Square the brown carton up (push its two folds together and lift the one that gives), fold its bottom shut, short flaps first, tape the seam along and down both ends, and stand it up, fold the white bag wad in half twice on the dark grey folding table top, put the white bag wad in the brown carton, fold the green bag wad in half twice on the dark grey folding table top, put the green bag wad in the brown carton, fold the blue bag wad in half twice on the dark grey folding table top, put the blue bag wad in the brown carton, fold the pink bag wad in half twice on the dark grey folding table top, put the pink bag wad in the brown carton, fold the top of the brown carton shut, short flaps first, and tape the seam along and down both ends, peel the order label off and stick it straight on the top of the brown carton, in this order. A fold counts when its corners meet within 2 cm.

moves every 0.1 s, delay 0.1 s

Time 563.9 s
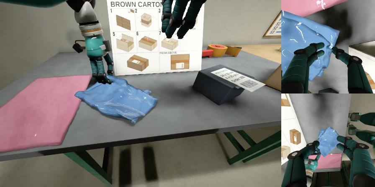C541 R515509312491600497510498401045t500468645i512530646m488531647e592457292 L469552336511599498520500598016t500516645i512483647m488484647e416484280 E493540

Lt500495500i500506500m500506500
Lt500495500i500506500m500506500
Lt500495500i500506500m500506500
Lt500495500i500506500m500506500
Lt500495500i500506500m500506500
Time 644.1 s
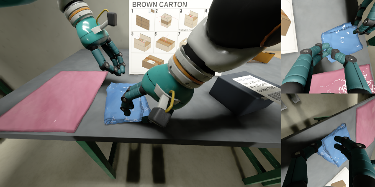C541 R497553290453587517419450530031t500475646i512524647m488524647e597482288 L483539324548587487474500403000t500504643i512496646m488496646e408495273 E493540

R501501501t500506500i500495500m500495500
Rt500503499m500497499
Rt500510497i500493498m500492498
Rt500503499i500498499m500497499
Rt500507498i500495499m500495499 Li500500501
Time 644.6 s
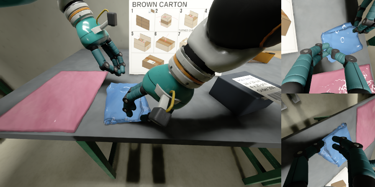C541 R497553290453587517419450530019t500482645i512518646m488518646e598482288 L483539324548587487474500403000t500504643i512496646m488496646e408495273 E493540

Rt500496502i500502501m500502501
R500500501
Rm500503501 Li500500499
Rt500504500i500496500m500496500
R501500501i500496500
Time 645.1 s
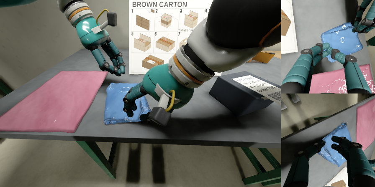C541 R498553291453587517419450530016t500483646i512517646m488516646e598482288 L483539324548587487474500403000t500504643i512496646m488496646e408495273 E493540

Rt500505500i500496500
Rt500505500i500496500m500496500
Rt500504500i500496500m500496500
Rt500505500i500496500m500496500
Rt500505500i500496500m500496500
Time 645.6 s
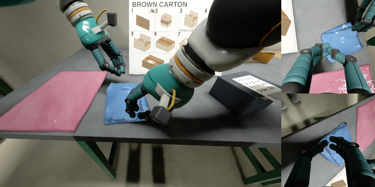C541 R498553291453587517419450530002t500491645i512510646m488509646e598482288 L483539324548587487474500403000t500504643i512496645m488496646e408495273 E493540

Rt500505500i500496500m500496500
Rt500505500i500496500m500496500
Rt500505500i500495500m500495500
R501500500i500495500m500494500
Ri500494500m500493499
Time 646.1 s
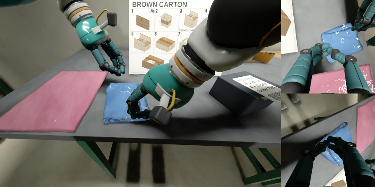C541 R498553291453587517419450530000t500496647i512506647m488506648e598482288 L483539324548587487474500403000t500504643i512496645m488496646e408495273 E493540

R501499500t500508496i500495498m500493497
R501499500t500517491i500488494m500486493
Rt500526483i500482489m500479488
Rt500525483i500481489m500479488
Rm500485491
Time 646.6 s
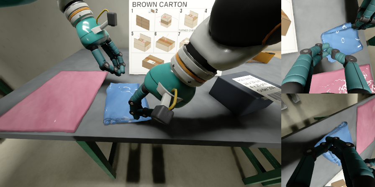C541 R498553291453587517419450530000t500503643i512501645m488497644e598481287 L483539324548587487474500403000t500504643i512496645m488496646e408495273 E493540

Rt500520486
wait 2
R502500501
R504500501
R505499500
R505499500
R505499500
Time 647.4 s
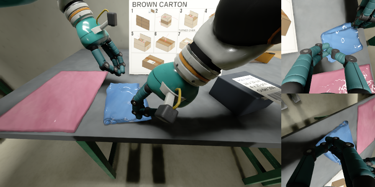C541 R500552291453587517419450530000t500503643i512500645m488497644e600481287 L483539324548587487474500403000t500504643i512496645m488496646e408495273 E493540

R505500500
R505500500
R504500500
Rt500491503i500504502m500507503
R501500500t500491502m500508503
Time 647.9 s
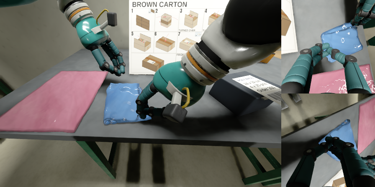C541 R502552291453587517419450530000t500503643i512500645m488497644e602480286 L483539324548587487474500403000t500504643i512496645m488496646e408495273 E493540

hold
Rt500493502i500503501
Rt500494502
hold
Rt500494501m500508503 Li500501500
Ri500503501
hold
Rt500496501i500503501m500508503
R500496500t500495501i500503501
R501490500m500509503
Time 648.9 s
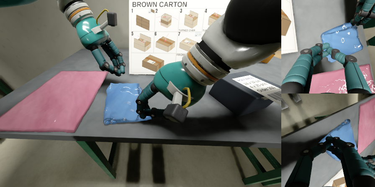C541 R502552291453587517419450530000t500499642i512502646m488497643e602480285 L483539324548587487474500403000t500504643i512496645m488496646e408495273 E493540

R501487500i500504501
R500487500t500495501
R497490502499500497500t500494501m500510504
R494494504498500492500e480486513
R491497505496500489500i500505502e471485517
